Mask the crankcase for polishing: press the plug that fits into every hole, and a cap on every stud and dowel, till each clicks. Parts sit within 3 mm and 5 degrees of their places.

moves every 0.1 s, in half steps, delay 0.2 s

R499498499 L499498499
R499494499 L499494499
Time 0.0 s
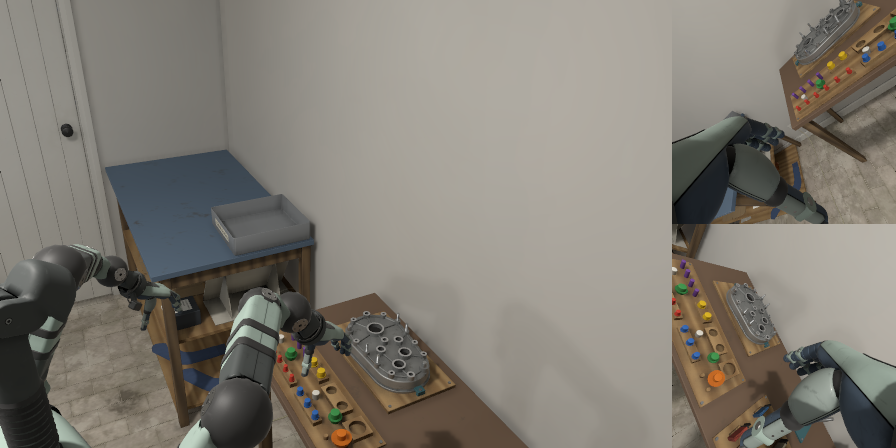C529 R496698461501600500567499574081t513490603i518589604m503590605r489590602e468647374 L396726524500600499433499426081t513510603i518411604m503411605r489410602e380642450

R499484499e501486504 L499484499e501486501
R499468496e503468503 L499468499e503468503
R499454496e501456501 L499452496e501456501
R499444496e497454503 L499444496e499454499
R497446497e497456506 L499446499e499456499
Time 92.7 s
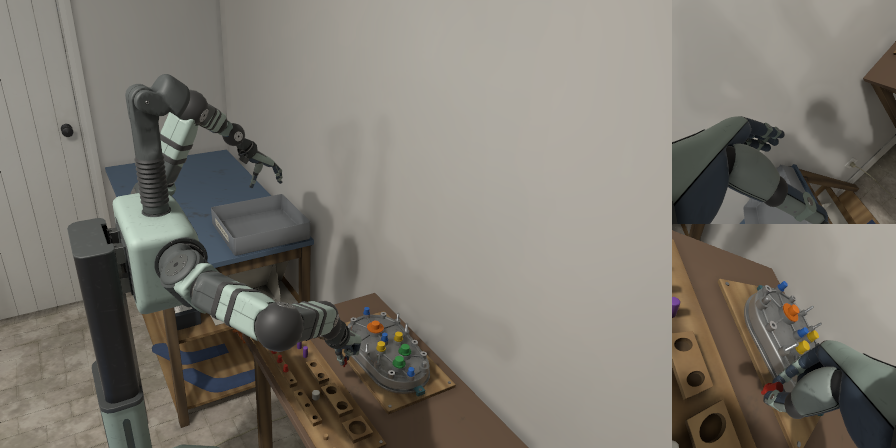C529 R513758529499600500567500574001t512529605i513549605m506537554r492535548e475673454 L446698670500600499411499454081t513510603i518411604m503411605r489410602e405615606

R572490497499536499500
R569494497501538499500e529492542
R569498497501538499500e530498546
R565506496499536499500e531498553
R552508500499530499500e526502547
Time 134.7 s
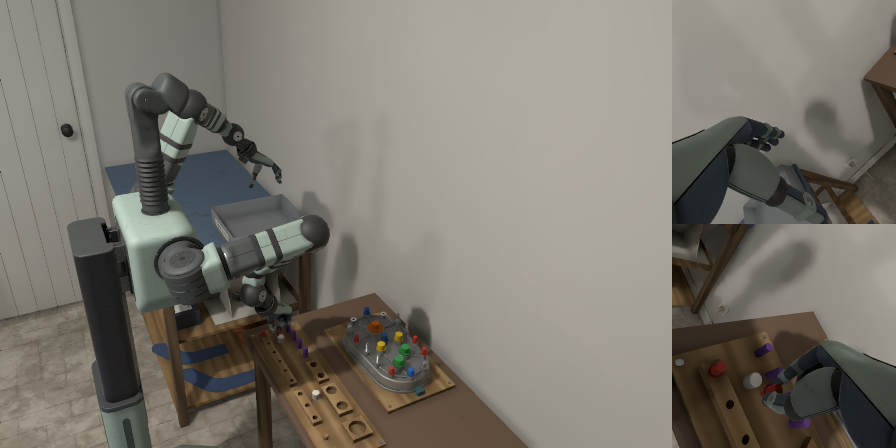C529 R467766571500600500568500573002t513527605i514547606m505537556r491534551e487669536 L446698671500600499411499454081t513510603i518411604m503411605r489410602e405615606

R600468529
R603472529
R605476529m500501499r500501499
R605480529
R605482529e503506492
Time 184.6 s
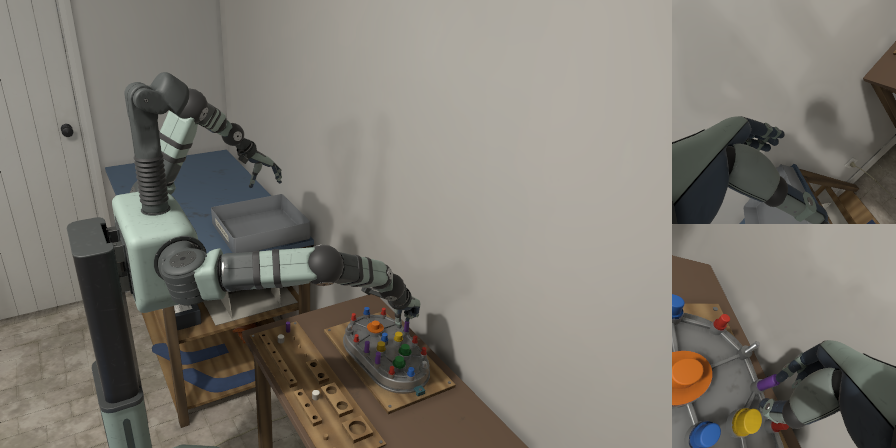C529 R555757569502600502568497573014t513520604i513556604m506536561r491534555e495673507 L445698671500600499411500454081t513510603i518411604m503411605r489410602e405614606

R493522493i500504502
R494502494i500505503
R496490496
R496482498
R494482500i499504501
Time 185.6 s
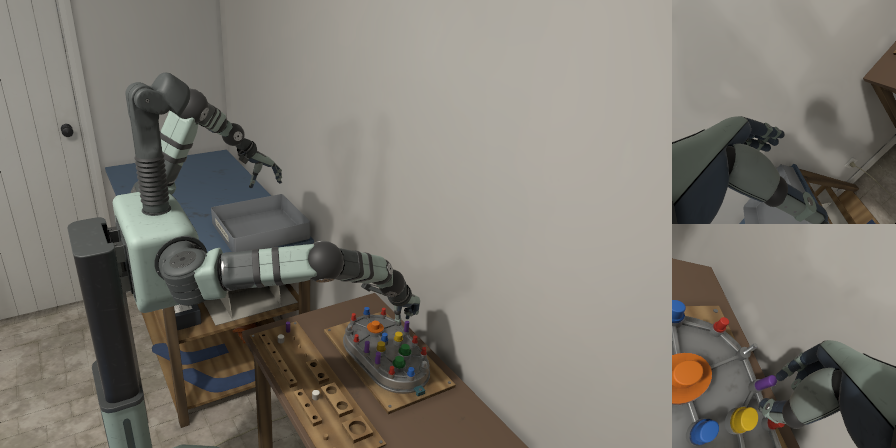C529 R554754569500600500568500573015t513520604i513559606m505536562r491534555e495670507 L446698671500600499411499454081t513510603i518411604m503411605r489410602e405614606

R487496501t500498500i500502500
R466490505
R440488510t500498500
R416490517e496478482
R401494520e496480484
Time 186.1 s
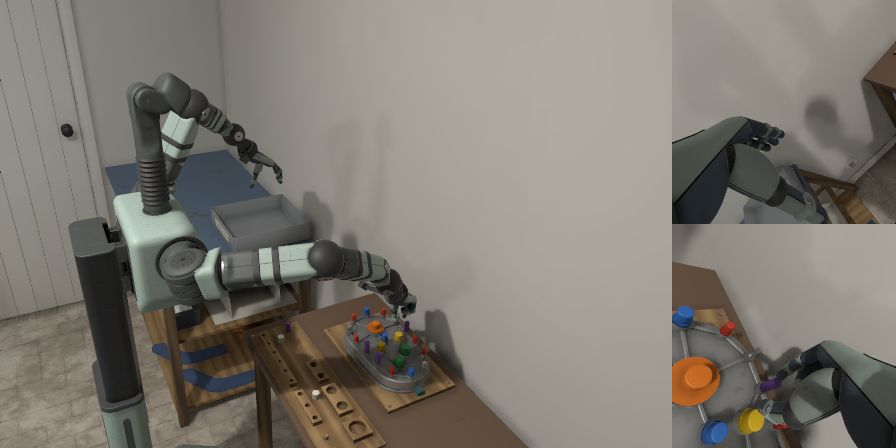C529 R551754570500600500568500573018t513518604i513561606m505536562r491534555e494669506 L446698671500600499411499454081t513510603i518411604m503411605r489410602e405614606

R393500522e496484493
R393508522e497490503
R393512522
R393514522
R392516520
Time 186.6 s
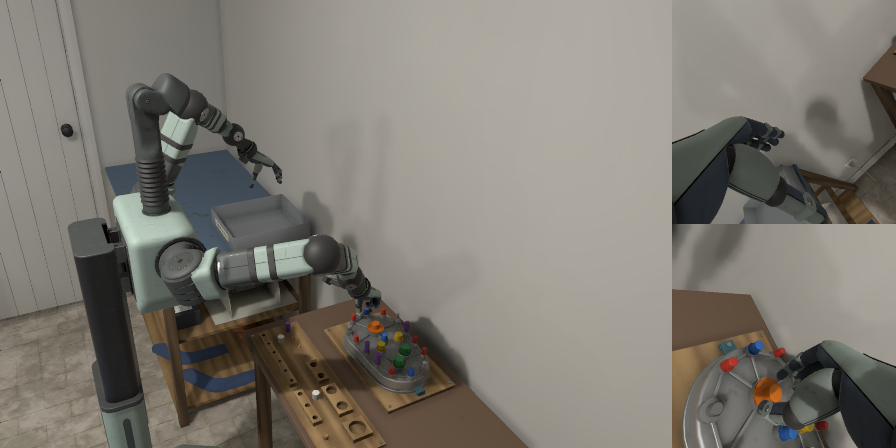C529 R525754575500600500568500573018t513518604i513561606m505536562r491534555e493663502 L446698671500600499411499454081t513510603i518411604m503411605r489410602e405615606

R393518522
R393520522
R395522520e497516561
R395524520e494522569
R401528520e488526580
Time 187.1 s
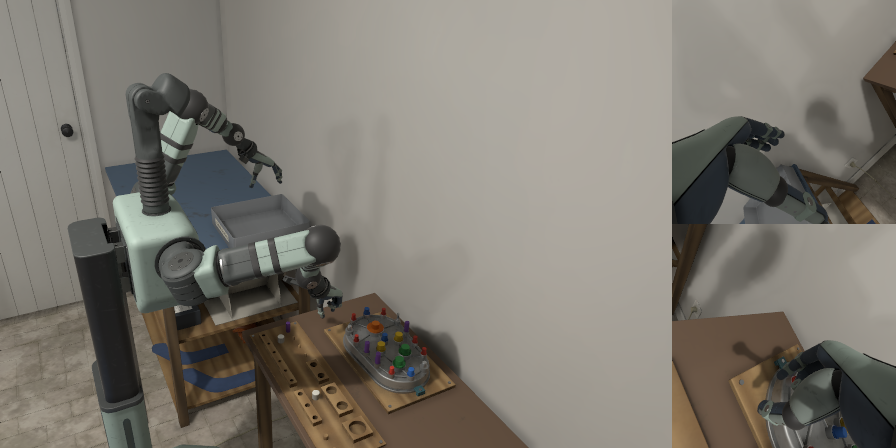C529 R497759581500600500568500573018t513518604i513561606m505536562r491534555e493662511 L446698671500600499411499454081t513510603i518411604m503411605r489410602e405615606

R402536519e483536589
R416538517
R436534511
R462522506
R483510500
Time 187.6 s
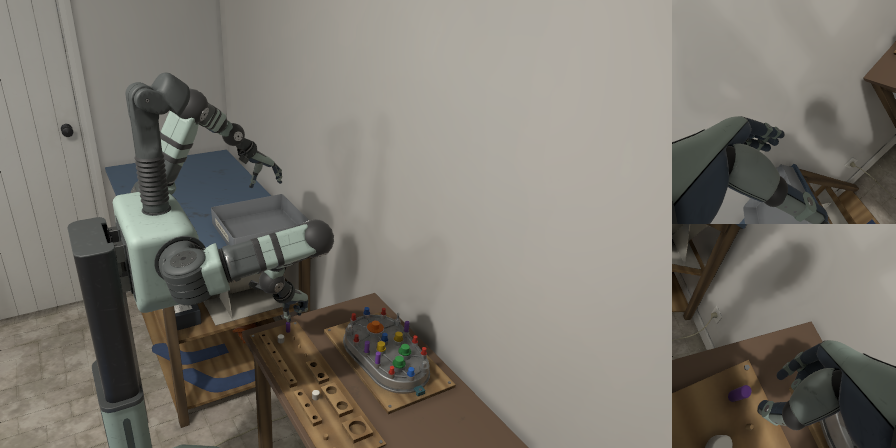C529 R473768587500600500568500573018t513518604i513561606m505536562r491534555e489670532 L446698671500600499411499454081t513510603i518411604m503411605r489410602e405614606

hold
hold
hold
hold
hold
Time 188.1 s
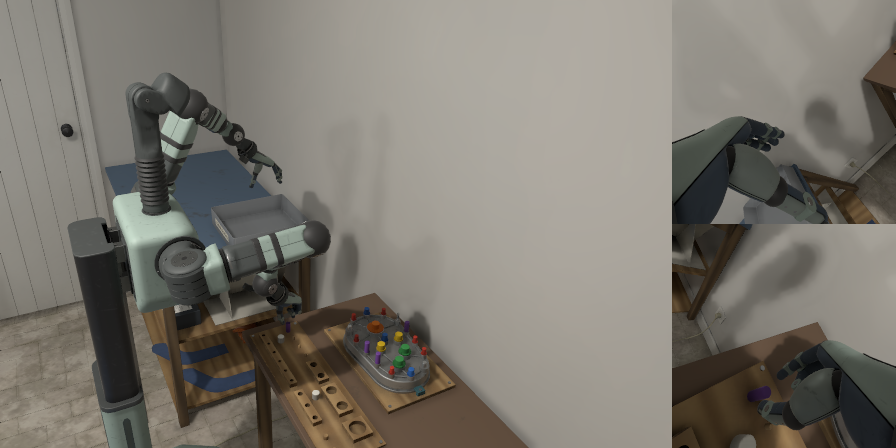C529 R470770587500600500568500573018t513518604i513561606m505536562r491534555e488673537 L446698671500600499411499454081t513510603i518411604m503411605r489410602e405614606

R499500499
R500500497
hold
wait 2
R497512497t500504500i500496500
R497524497t500505500i500494500
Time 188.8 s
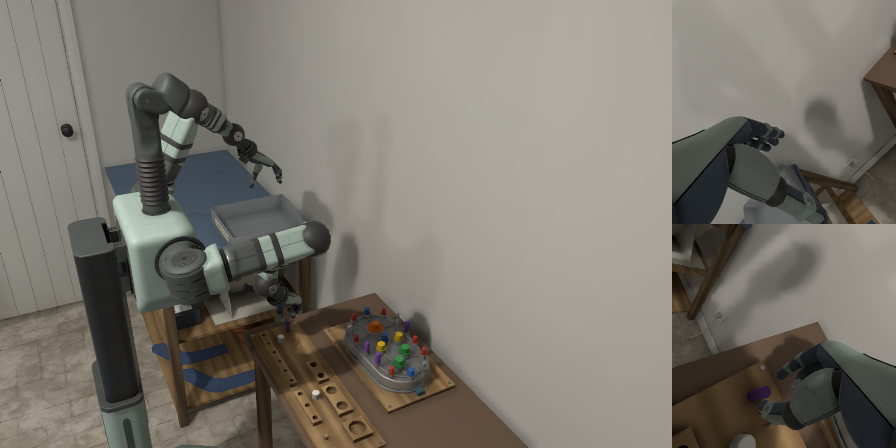C529 R470770587500600500568500573018t513518604i513561606m505536562r491534555e488673537 L446698671500600499411499454081t513510603i518411604m503411605r489410602e405614606

R497526497t500505500
R499520499t500504500i500494500
R499512499t500504500i500494500
Ri500494500
Rt500504500i500493500
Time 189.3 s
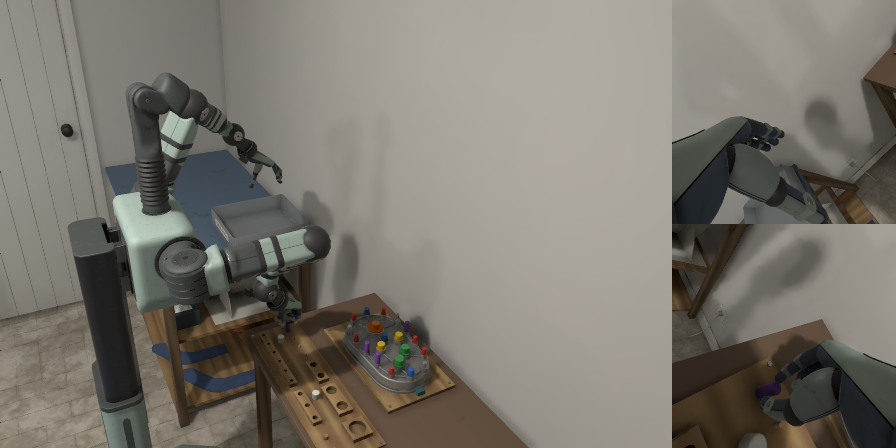C529 R470775587500600500568500573010t513523604i513555606m505536562r491534555e488677537 L446698671500600499411499454081t513510603i518411604m503411605r489410602e405614606

Rt500504500i501493500
Rt500504500
Rt500503499i501494498
R497500497t500507498i501491496m501500498r500500498
R497498497m501500497
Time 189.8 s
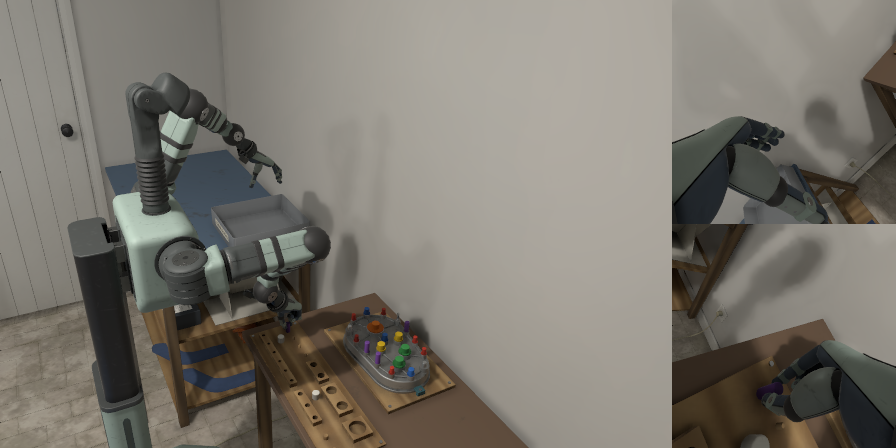C529 R470776587500600500568500573004t513526605i513549607m505536562r491534555e488677537 L446698671500600499411499454081t513510603i518411604m503411605r489410602e405614606

R497480497t501508498r500500497
R501460499m500500497
R514454497i501493498m500500497r500500498
R531458498t501507498r500500498e512468466
R555456497m500500497r500500498e517462445
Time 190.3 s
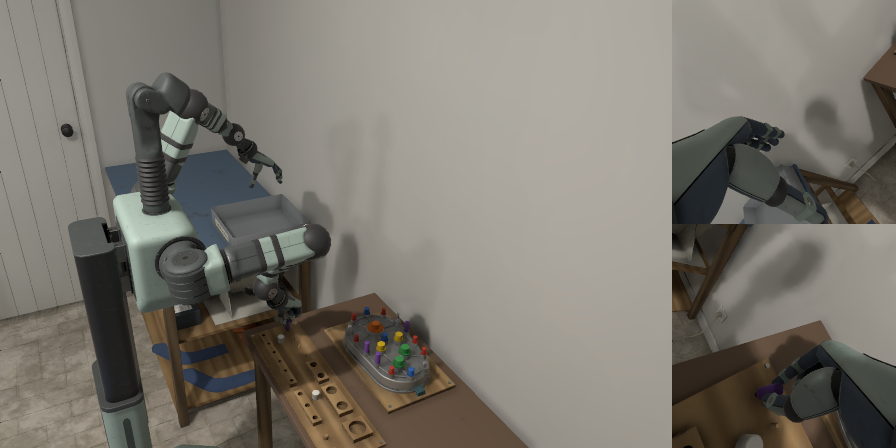C529 R470772587500600500568500573003t513526605i513547605m506536559r491534553e488674537 L446698671500600499411499454081t513510603i518411604m503411605r489410602e405614606

R576452496e517460434
R591454496t501507498r500501498e514462431
R596460496e513476432
R599466496m500501499e510486441
R599470496e507494455
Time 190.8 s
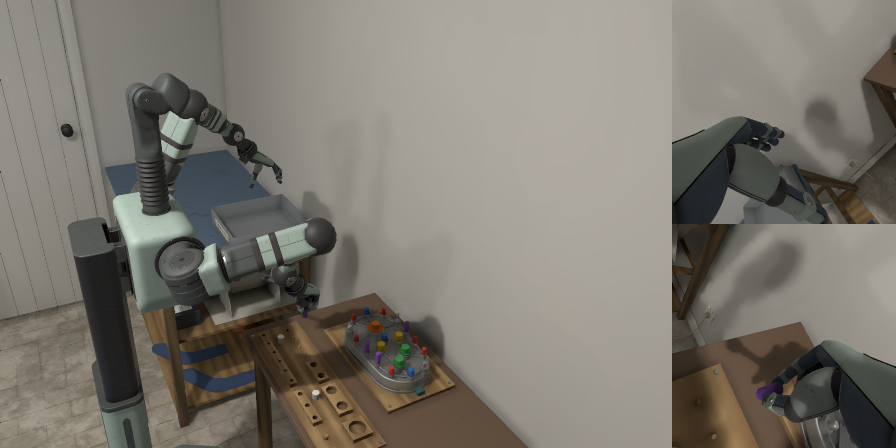C529 R486760587500600500568500573003t513526605i513548606m506536555r491534550e491664523 L446698671500600499411499454081t513510603i518411604m503411605r489410602e405615606

R601474495r500501499
R602474497
R602478497
R602480497
R602484497
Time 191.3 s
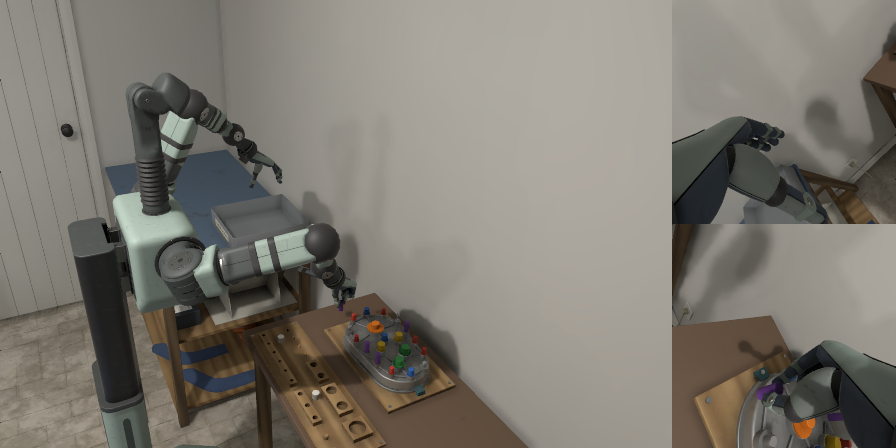C529 R513753586500600500568500573004t513526604i513548606m506537555r491535548e493661512 L446698671500600499411499454081t513510603i518411604m503411605r489410602e405614606

R602486497
R602492497
R596498496
R576504496
R555506497
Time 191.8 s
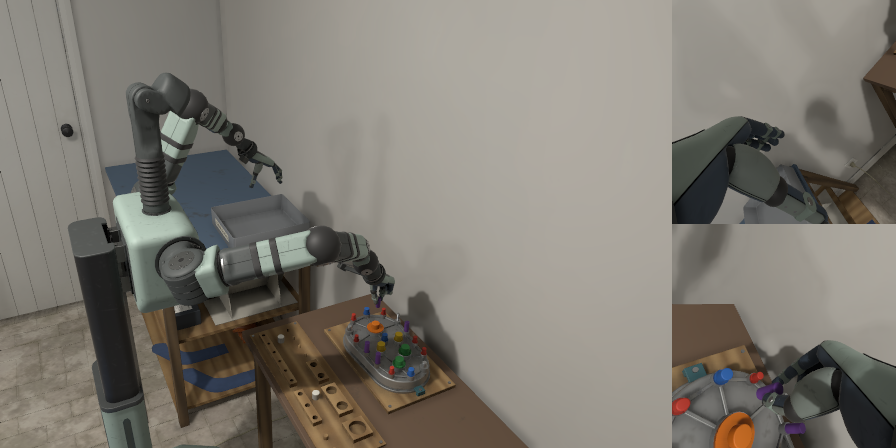C529 R540749585500600500568500573004t513526604i513548606m506537555r491536548e493665514 L446698671500600499411499454081t513510603i518411604m503411605r489410602e405614606

R528510498
R509512497
R499508499
hold
hold
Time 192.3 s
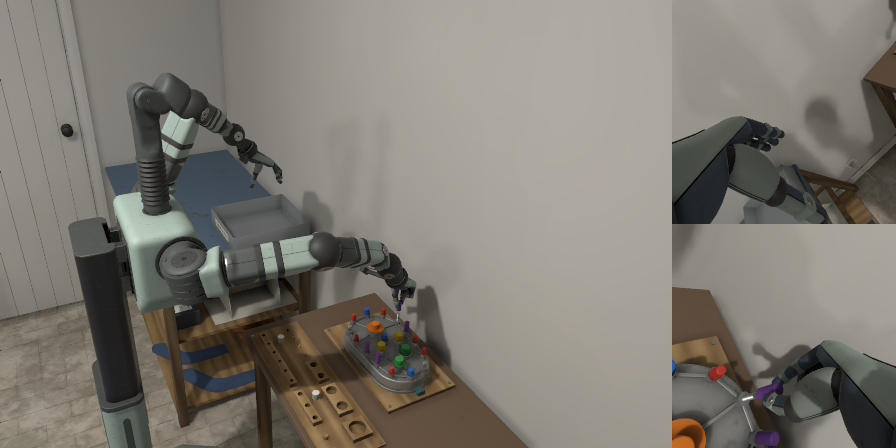C529 R553751584500600500568500573004t513526604i513548606m506537555r491536548e493671519 L446698671500600499411499454081t513510603i518411604m503411605r489410602e405614606

hold
hold
R496498498
hold
R496498498
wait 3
R499502499499500501500
R499506499
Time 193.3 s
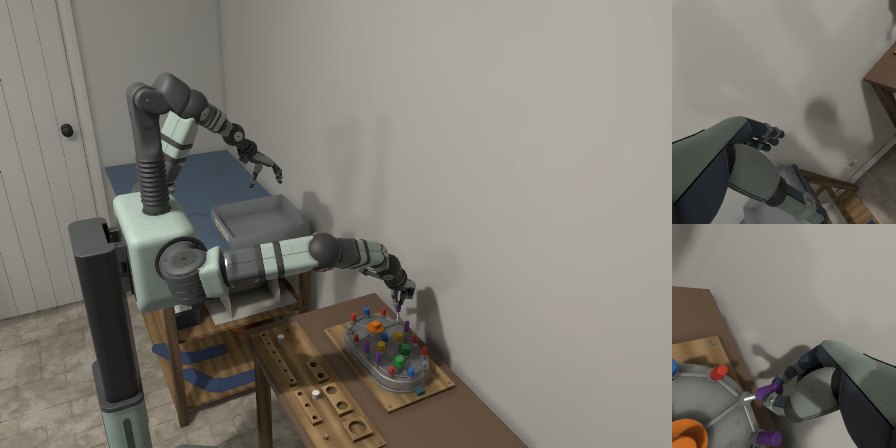C529 R553752584500600500568500573004t513526604i513548606m506537555r491536548e493672519 L446698671500600499411499454081t513510603i518411604m503411605r489410602e405614606

R497512497499500501500
R497516497
hold
hold
R497498500
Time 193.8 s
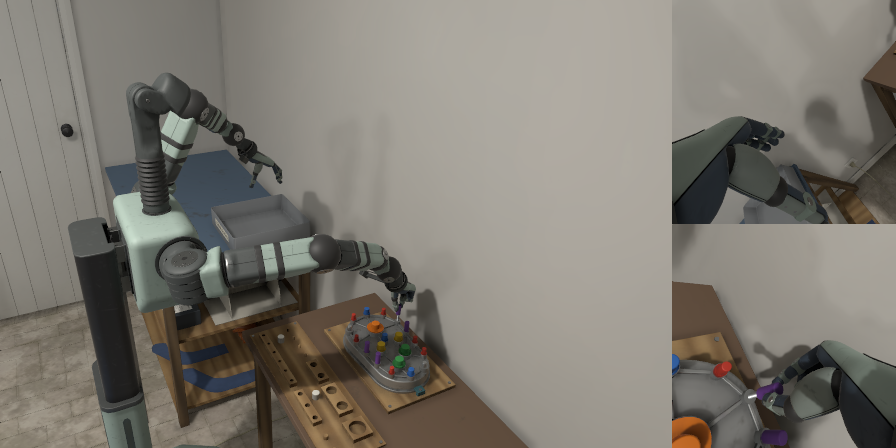C529 R553755584499600499568502573004t513526604i513548606m506537555r491536548e493673521 L446698671500600499411499454081t513510603i518411604m503411605r489410602e405614606

hold
R497500500
R497508497
R497518497
R499524499
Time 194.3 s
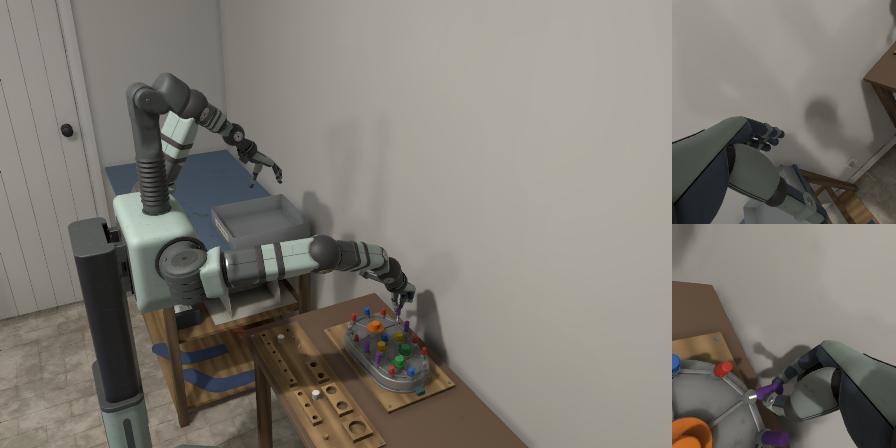C529 R553755585499600499568501573004t513526604i513548606m506537555r491536548e493674521 L446698671500600499411499454081t513510603i518411604m503411605r489410602e405614606

R497522500
R496512498
R497504497
hold
hold
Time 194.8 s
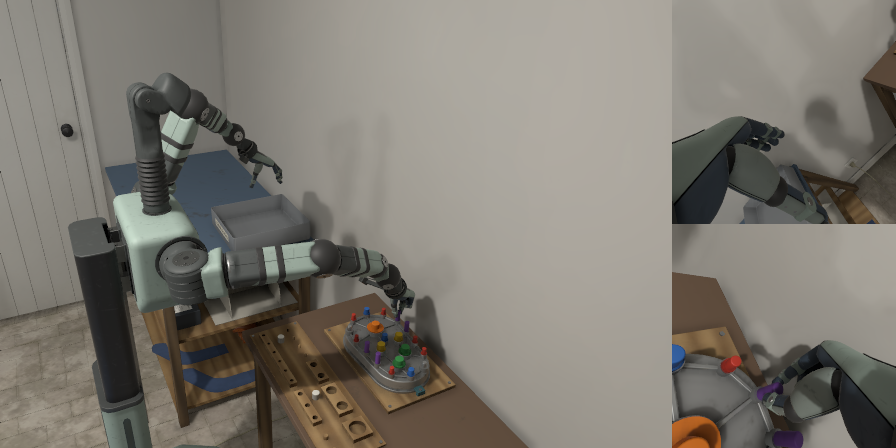C529 R553760584499600499568501573004t513527604i513548606m506537555r491536548e493677522 L446698671500600499411499454081t513510603i518411604m503411605r489410602e405614606

Rt501505498i501495498
R499500499t500502500i500498500
Rt500499500i500501500
hold
R496496498t500499500i500501500
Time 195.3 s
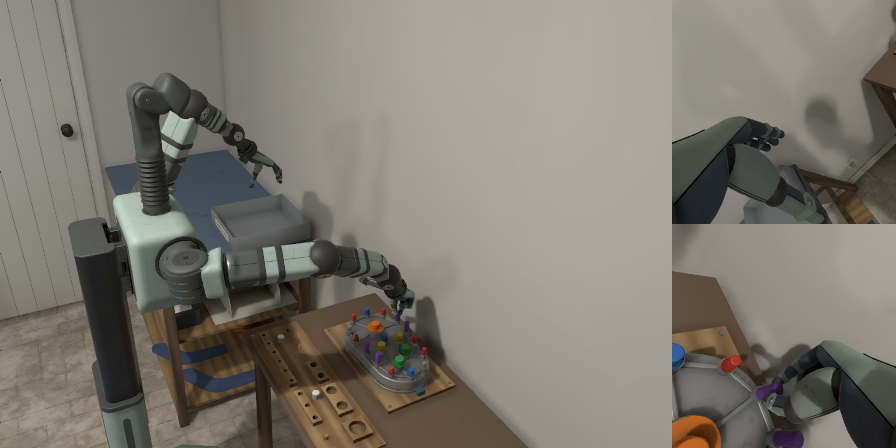C529 R553761584499600499568501573004t513526604i513549606m506537555r491536548e493678522 L446698671500600499411499454081t513510603i518411604m503411605r489410602e405614606

R496492498t500499500i500501500
R499474499t500497500i499503500
R496458496501500499500t500494500i499508499m500500502r500499502e502478487
R483468485t500494500i499509499m500499504r500499504e505480470
R472492474501500499500t500496500m500500504r500499505e505484462
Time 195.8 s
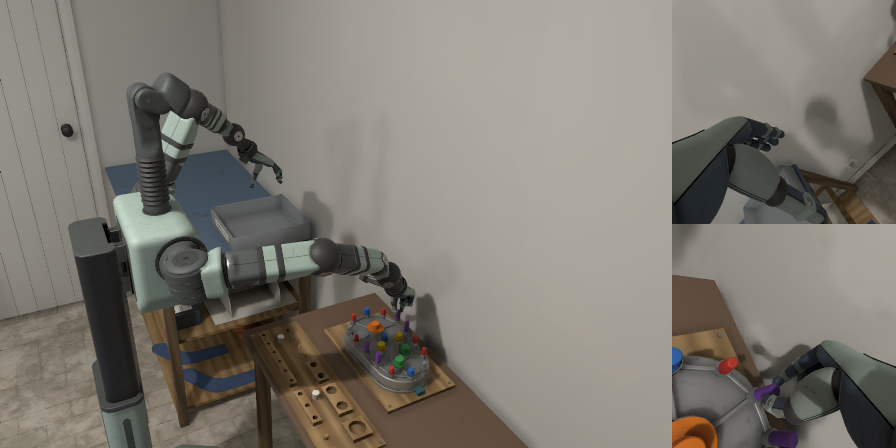C529 R553757584499600499568501573008t513523605i513551606m506537555r491535548e493676522 L446698671500600499411499454081t513510603i518411604m503411605r489410602e405614606

R476514478t500499500i500503500m499501503r500499505e503500475
R489524488t500501500m499501503
R496534496m500500502r500500502
R493544493
R492546489i500503501m500500501r500500501
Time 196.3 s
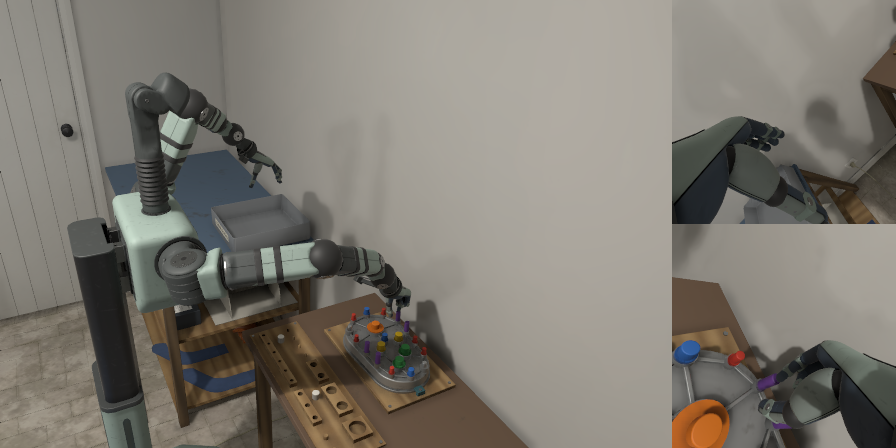C529 R550756581501600501568498573016t513519605i513557605m505538560r491534554e494673514 L446698670500600499411499454081t513510603i518411604m503411605r489410602e405614606

R492542489m500500501
R493524493i500505502
R493504496m500500501
R494492497i500505502
R496484498
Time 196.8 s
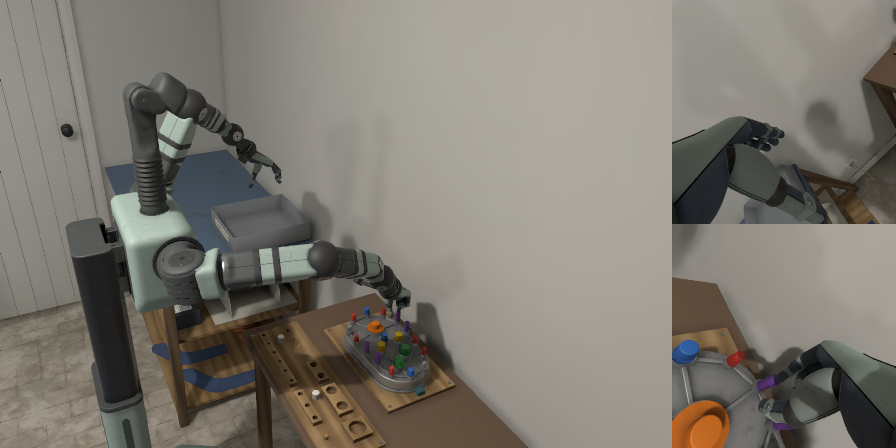C529 R550757581502600502568497573015t513520605i513557604m505537561r491534556e494674514 L446698671500600499411499454081t513510603i518411604m503411605r489410602e406615607

R496484498i500504501m500499501
Ri500499500
Ri500498499
hold
hold
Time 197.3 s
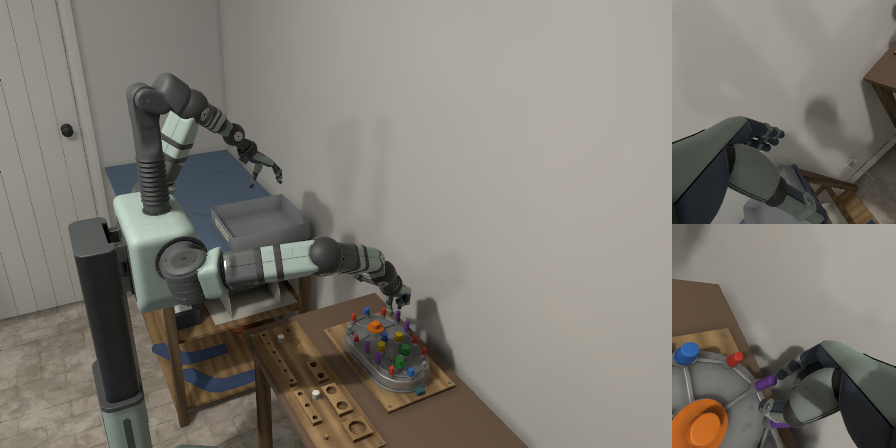C529 R550755581500600500568500573016t513520605i513561606m505536562r491534556e494671514 L446698671500600499411499454081t513510603i518411604m503411605r489410602e405614606

hold
hold
R497498500
hold
hold
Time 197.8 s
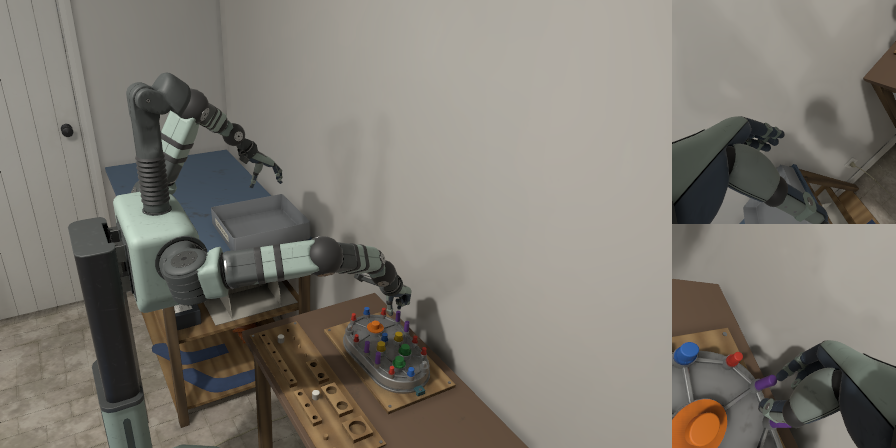C529 R550755581500600500568500573015t513520605i513559605m505536562r491534556e494671514 L446698671500600499411499454081t513510603i518411604m503411605r489410602e405614606

hold
R486492486500494500500t500498500i500502500
R470486468500486500500t500495500i500505500
R452482447501480499500
R438486429500474500500
R430494421500470500500
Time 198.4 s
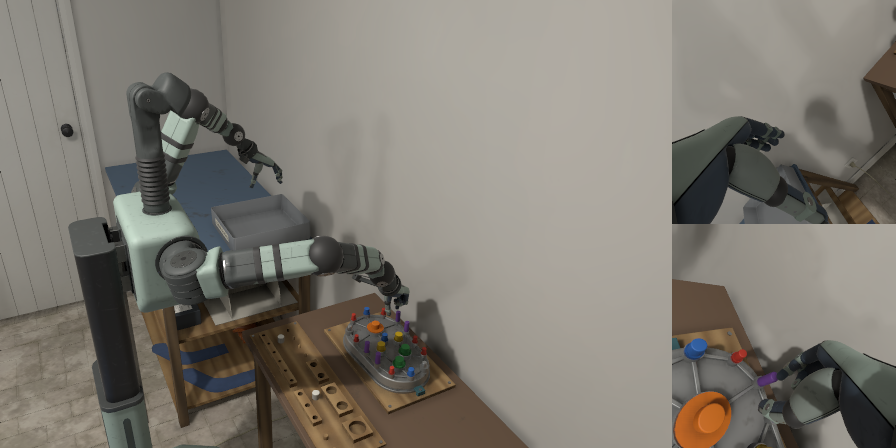C529 R547753578500600500565500576018t513518605i513561605m505536562r491534556e494669510 L446698671500600499411499454081t513510603i518411604m503411605r489410602e405614606

R427506421500470500500e488494409
R427514421500470500500
R428518422500470503500
R428520422500470503500
R427522423500470500500
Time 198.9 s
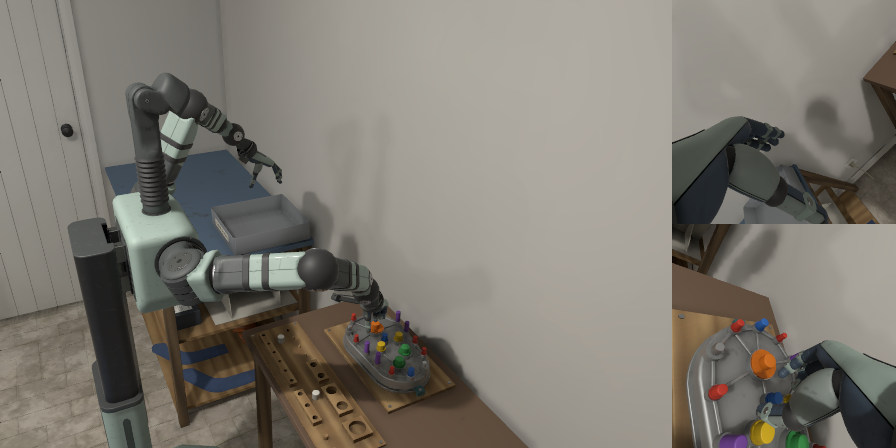C529 R530753559501600500543500590022t513515605i513564605m505536562r491534556e491664486 L446698670500600499411499454081t513510603i518411604m503411605r489410602e405614606

R427524423500470500500
R428526422500470500500
R430530424499470501500e466522436
R431534425499470501500e465526440
R434542428500470500500e470526454
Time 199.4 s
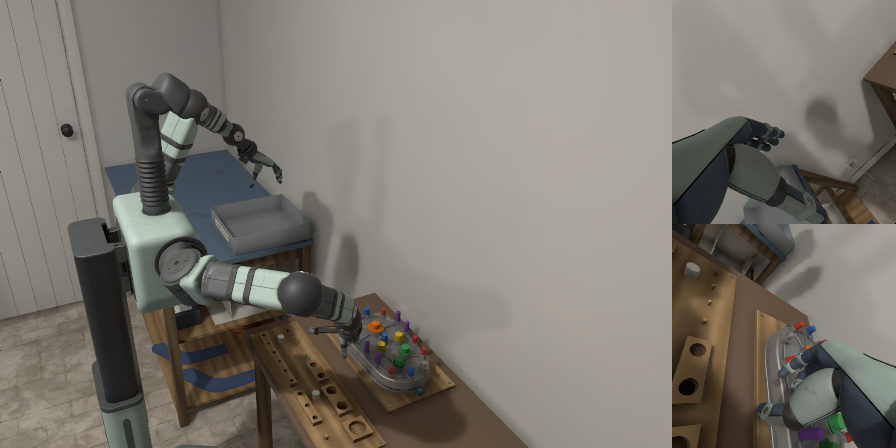C529 R511760538501600500517500598022t513515605i513564605m505536562r491534556e483666467 L446698670500600499411499454081t513510603i518411604m503411605r489410602e405614606

R438548435500470500500e478522468
R452544449500476500500
R467534465499482501500
R483518483
hold
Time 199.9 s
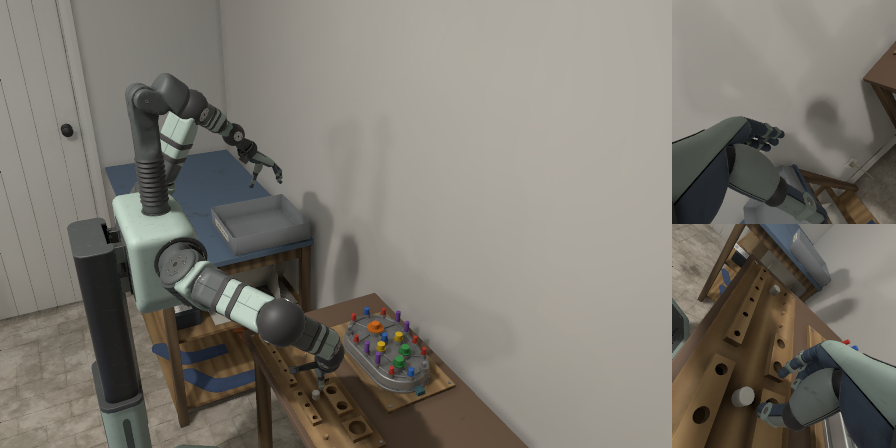C529 R495771521500600500492500600022t513515605i513564605m505536562r491534556e475672455 L446698670500600499411499454081t513510603i518411604m503411605r489410602e405615606

R497500500500500500500
hold
Rt500503500i500499500
R497506500t500506500i500496500
R497516500
R499518501t500505500i500496500
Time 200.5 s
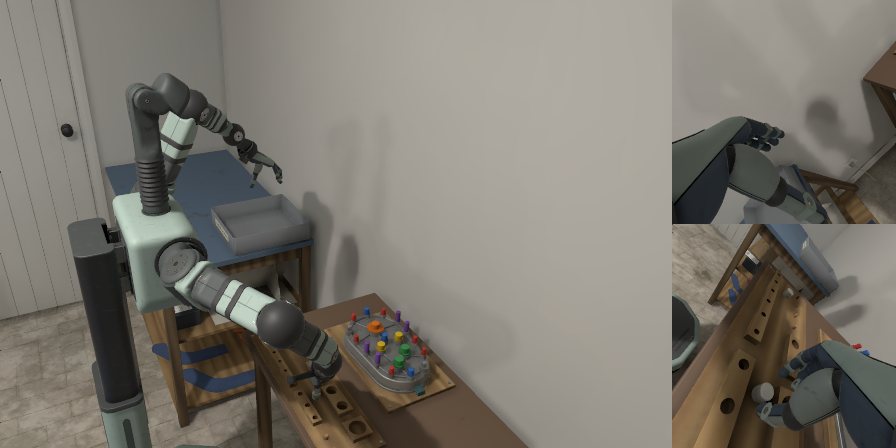C529 R493774519500600500488500599022t513515605i513564605m505536562r491534556e475673455 L446698670500600499411499454081t513510603i518411604m503411605r489410602e405615606

R499516501t500505500i500496500
R497510500t500504500i500496500
Rt500504500i500496500
Rt500504500i500496500
R499498501t500504500i500496500
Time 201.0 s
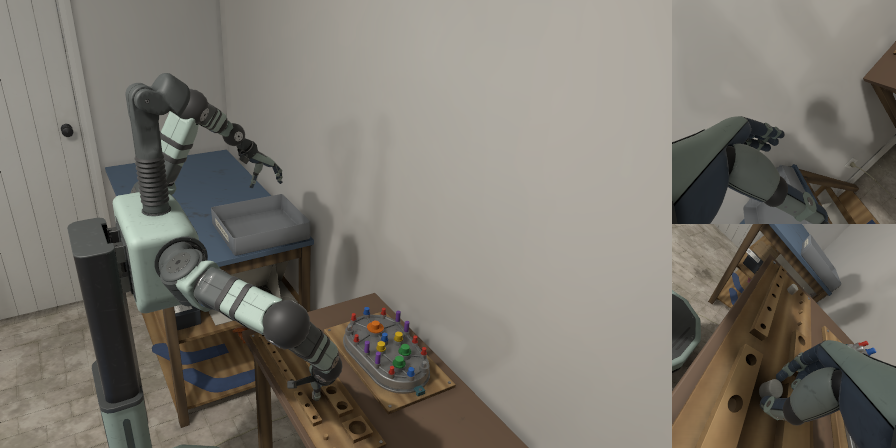C529 R493778519500600500488500599011t513523605i513558605m505536562r491534556e478675457 L446698671500600499411499454081t513510603i518411604m503411605r489410602e405615606

Rt500501500i500499500
Rt500504499i500496499r500500499
R497500500t501509497i501492498m500500498r500500498
R497496500t501512496i501489497m500500497
R499478499t501510497r500500497
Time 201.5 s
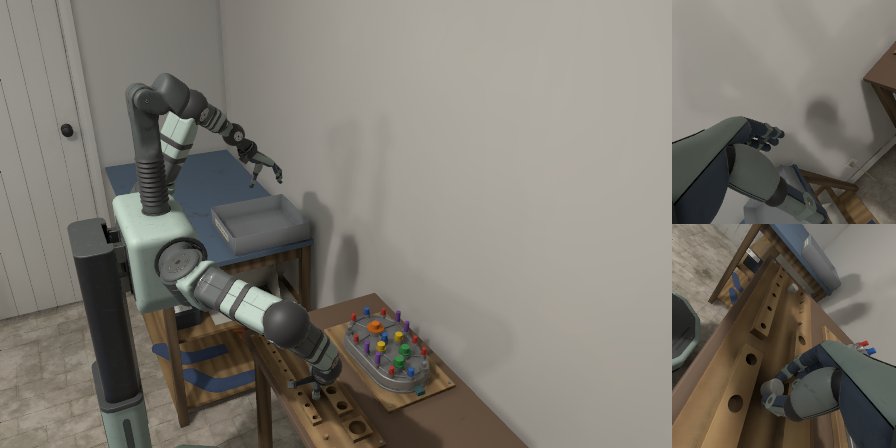C529 R494778519500600500488500599008t513526605i513556605m505536562r491534555e478675457 L446698670500600499411499454081t513510603i518411604m503411605r489410602e405615606

R500458500t501510497i502488497m500500497
R513454505500504500500m500500497r500500498
R531460509500508500500r500500498
R555458514500514500500m500500497r500500498
R577452520500518500500
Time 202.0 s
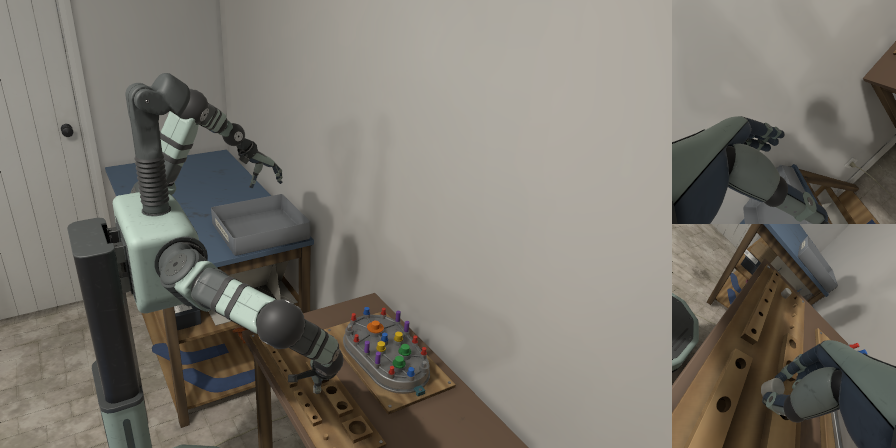C529 R495772519500600500489500599005t513527604i513554605m506536558r491534552e475672454 L446698670500600499411499454081t513510603i518411604m503411605r489410602e405615606

R591456523499520499500t501511497m500500497r500501498
R596464525499520499500e527488537
R597470523500520500500
R599474522500522500500m500501499r500501498
R600476523500522500500
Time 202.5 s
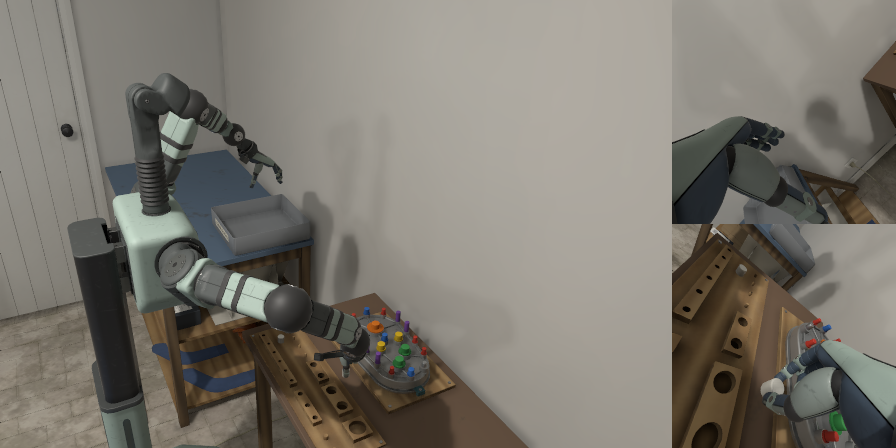C529 R515761524500600500504500600006t513527604i514554605m506536554r491535549e479667461 L446698671500600499411499454081t513510603i518411604m503411605r489410602e405615606

R601478525500520497500
R601482525500520497500
R601486525499520499500
R600494523500522500500
R597500523501520499500
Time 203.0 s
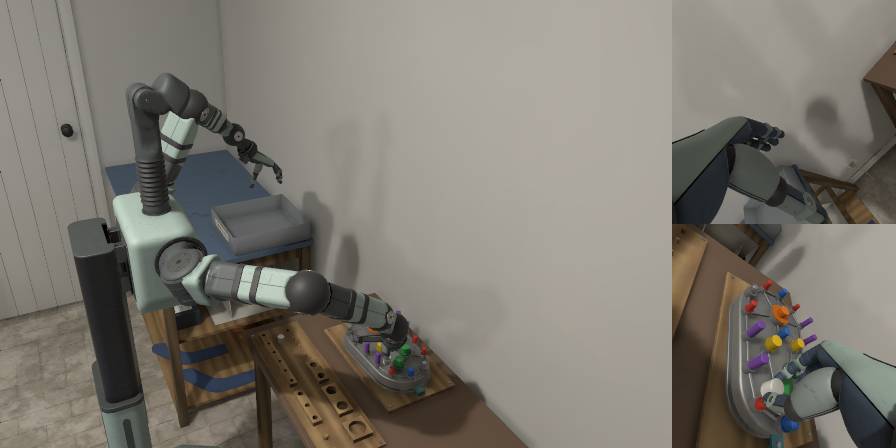C529 R542756530500600500523500597006t513527604i514554605m506537553r491536547e488668475 L446698670500600499411499454081t513510603i518411604m503411605r489410602e405614606

R577506517500516497500
R553508512499512499500
R527510505499508499500
R507510502
R497506497
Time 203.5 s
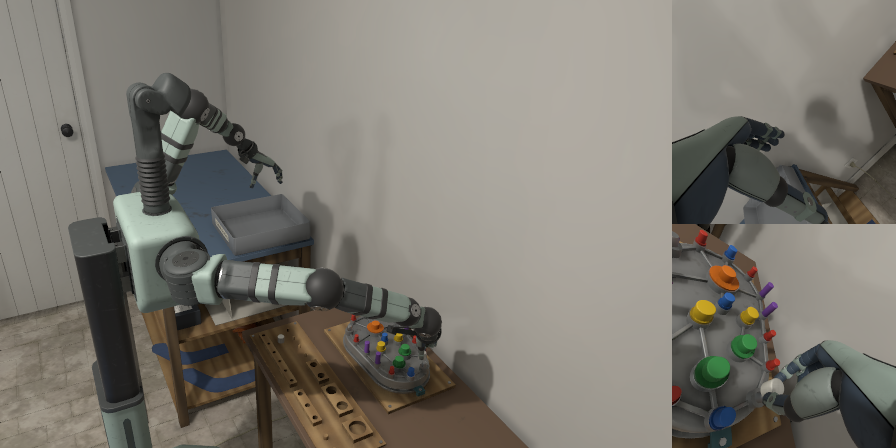C529 R565756535499600500537500593006t513527604i514554605m506537553r491536547e494679493 L446698671500600499411499454081t513510603i518411604m503411605r489410602e405614606

hold
hold
hold
hold
hold
